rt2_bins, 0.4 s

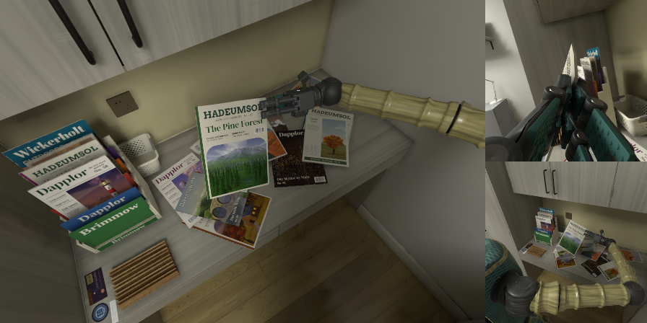R 819 -210 360, 7 99 13, 86 0 -51, 3. Base. Camera 340 66 909, 52 -20 -83, -46 -89 -7

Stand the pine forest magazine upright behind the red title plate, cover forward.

0 173 192 159 134 112 146 255 128 128 128
